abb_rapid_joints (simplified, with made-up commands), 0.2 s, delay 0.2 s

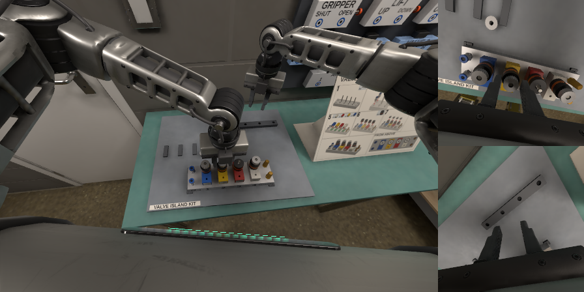R joints 84 22 -89 72 -95 87 68, 530 -106 963, 0 0 -100, -30 -95 0, 34. L joints 95 14 -111 116 -94 70 111, 307 7 931, 0 0 -100, 17 -99 0, 34. Torso joints 467. Base. Head 4 57. Camera 110 5 1327, 54 4 -84, 7 -100 0
T_ROB_R: MoveAbsJ [83.6,21.8,-89.0,72.1,-95.1,87.0,67.9], v10, fine, tool0;
T_ROB_R: g_MoveTo 34.4;
T_ROB_L: MoveAbsJ [94.8,13.9,-110.8,115.8,-94.2,70.4,111.3], v10, fine, tool0;
T_ROB_L: g_MoveTo 34.3;
Set_torso [467.3];
Set_base [0.0,0.0,0.0];
Set_head [3.8,57.2];

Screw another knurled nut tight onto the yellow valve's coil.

T_ROB_R: MoveAbsJ [83.4,21.8,-89.1,72.0,-95.3,86.7,67.8], v10, fine, tool0;
T_ROB_L: MoveAbsJ [92.8,14.7,-109.7,115.8,-95.9,71.7,162.3], v40, fine, tool0;
T_ROB_L: g_MoveTo 0.3;
Set_torso [470.2];
Set_base [-0.1,0.0,0.0];
